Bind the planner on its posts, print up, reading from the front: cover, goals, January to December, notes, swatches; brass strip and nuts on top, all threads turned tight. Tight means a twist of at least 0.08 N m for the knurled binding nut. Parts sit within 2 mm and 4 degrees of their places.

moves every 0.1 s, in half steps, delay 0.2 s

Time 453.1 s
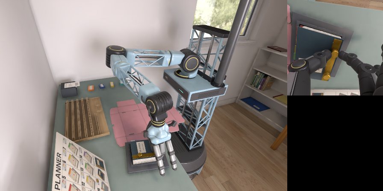C534 R519660371502600495540495408014t500479675i530608670m500517678r470608670e461581475

R502498499500556500500e502490499
R503498500500558500500e502490499
R501500502500550500500r500495502
R503500500500528500500
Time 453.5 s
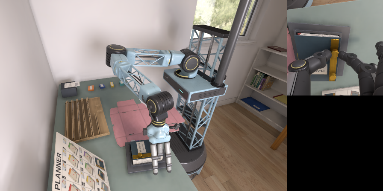C534 R519659371501600495514495401014t500479675i530600674m500517678r470599674e462580475

R503498500500510500500
Re498506501
R503500500
hold
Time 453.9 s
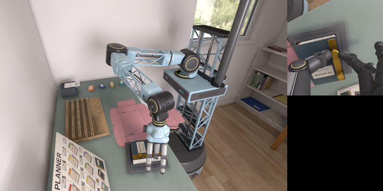C534 R518659371499600495490495401014t500480675i530599675m500517678r470595676e462578474

hold
R503500500500504500500
R503500500500510500500
R503500500500518500500
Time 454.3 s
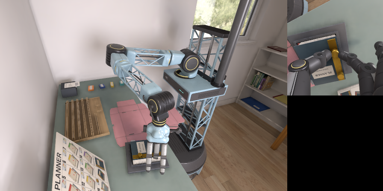C534 R518659371499600495490495401014t500480675i530599675m500517678r470595676e462579474

R503500500500524500500e502496496
R503500500500526500500
R502500499500524500500
R500498500500514500500
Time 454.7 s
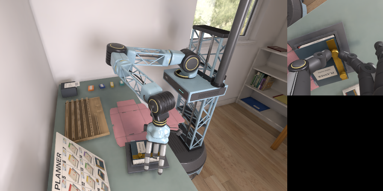C534 R519659371499600495478495403014t500480675i530599675m500517678r470595676e462578474

hold
hold
R502500499500504500500e499508498
R502500499500510500500
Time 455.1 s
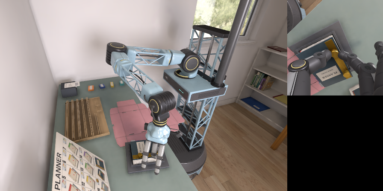C534 R519659371498600495467494406014t500479675i530599675m500517678r470595676e462576474

R502500499500518500500
R503500500500524500500
R502500499500528500500e502496496
R502500499500526500500
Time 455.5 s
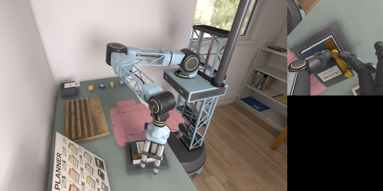C534 R519659371497600495459494409014t500479675i530599675m500517678r470595676e463576473

R502500499500516500500
hold
hold
R500500500500506500500
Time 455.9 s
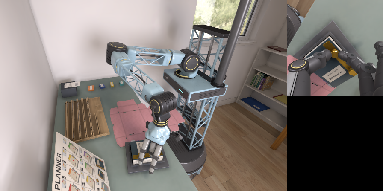C534 R519659371497600495446494416014t500479675i530599675m500517678r470595676e463576473

R500500500500514500500
R500500500500524500500e500500497
R500498500500534500500
R500500500500538500500e502496496
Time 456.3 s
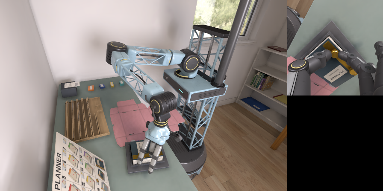C534 R519659371497600496442494418014t500479675i530599675m500517678r470595676e463575473

R500500500500534500500
R502500499500522500500
hold
hold
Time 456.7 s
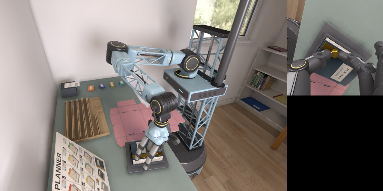C534 R519659371496600496424494435014t500479675i530599675m500517678r470595676e463574472

hold
Rt500507497m500490496
Rt500500499m500499500
Rt500499500m500501500
hold
Rt500499500
Rt500499500m500501500
Rt500497500m500502500
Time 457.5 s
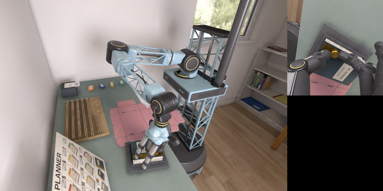C534 R519659371495600497422494438021t500476676i530599675m500520678r470595676e464574472

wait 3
R500498500500496500500t500499500
R500498500500492500500
R500500500500482500500i500506497m500501500r500507497e496508505
R498500501500468500500t500501500i500514491r500518490
R498500501500454500500i500514491m500502500r500520488e494512509
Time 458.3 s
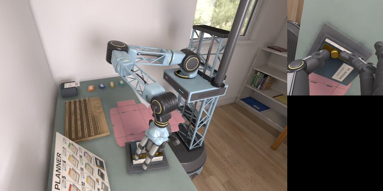C534 R519659371496600496425494435023t500475676i530599675m500521678r470595676e463574472

R500500500500442500500i500513491m500501500r500516489
R500500500500434500500i500512491r500512491e494514509
R500500500500430500500i500510492r500509493
R500500503500434500500r500506495e494516509
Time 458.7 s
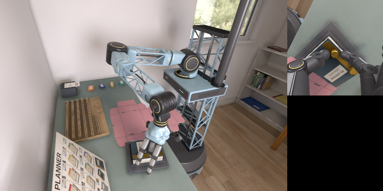C534 R519659371497600495448495415023t500475675i530614666m500522678r470614665e463576473

R500500500500444500500i500503497r500504497
R500500500500458500500i500502498
R500500500500472500500e498510501
R500500500500484500500
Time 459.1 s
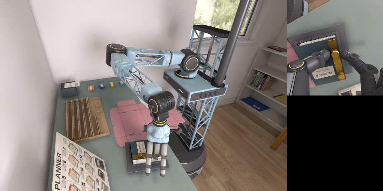C534 R519659371499600495493495400023t500475675i530623658m500522678r470624657e462579474

R500500500
hold
hold
hold
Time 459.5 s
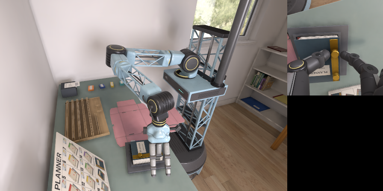C534 R519659371500600495508495400023t500475675i530625657m500522678r470625657e462580474

Rt500503500m500496500
Rt500504500m500495500
Rt500504500m500495500
Rt500504500m500499500
Rt500505498i500498502m500490496r500498501
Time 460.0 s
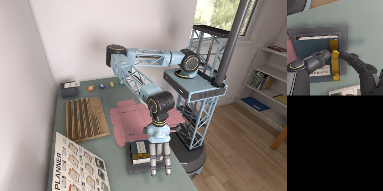C534 R519659371500600495507495400019t500477675i530625657m500520678r470625657e462580474

Rt500512495i500493506m500479491r500495504
R499500498t500517492m500471486r500493506
Ri500492506r500492506
Rt500518493i500492506r500492506
Ri500492506r500492506
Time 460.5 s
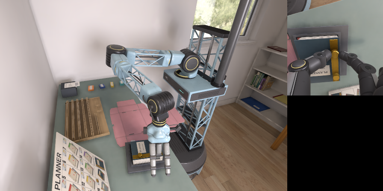C534 R519660371500600495507495400014t500480675i530619662m500517678r470620661e462580474

Ri500492505r500492505
Rt500512496i500492505m500480492r500492505
R500498500500504500500t500507498i500492505m500488496r500492505
R500498500500510500500i500492505r500492505
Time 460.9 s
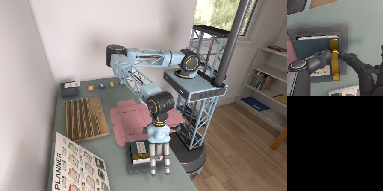C534 R519660371500600495507495400014t500480675i530608669m500517677r470608669e462580474

R500500500500518500500i500493503r500492504
R500500500500524500500t500508497i500496502
R500500500500528500500i500497501r500496502e500498500
R500500500500532500500i500496501r500497501
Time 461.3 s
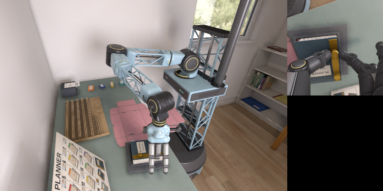C534 R519659371500600495500495400015t500479676i530600674m500517678r470600674e462579474

R500500500500532500500
R501500502500532500500t500509497m500486495e500496500
R501500502500532500500t500511496m500485494
R500500500500530500500t500512496m500483493
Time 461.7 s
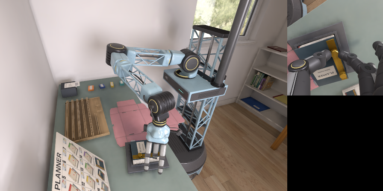C534 R519659371499600495478495403015t500479676i530595676m500517678r470595676e462577474

R502500499500530500500t500513494m500480491e502496496
R502500499500532500500t500515494m500477490
R502498499500532500500t500517493m500475488
R503498498500530500500t500518492m500473487e500498497
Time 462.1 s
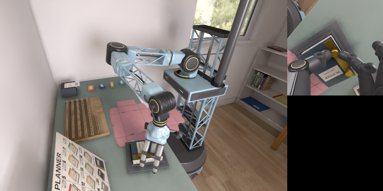C534 R518659371497600495456495410014t500479675i530594676m500516678r470595676e463576473

R503500498500526500500
R502500499500520500500
R502498499500514500500
R502498499499510498500
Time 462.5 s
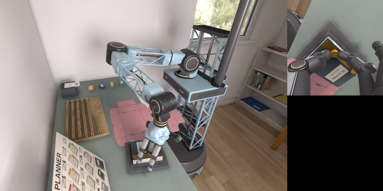C534 R519660371496600496438495422013t500480675i530594676m500516677r470595676e463575473

R502498499499510498500
R503498498500510500500
R502498496500508500500
hold
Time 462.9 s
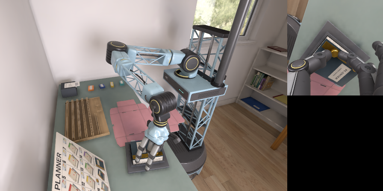C534 R518659371496600496431495428013t500480675i530594676m500516677r470595676e463575473

R500500500500498500500
hold
hold
hold
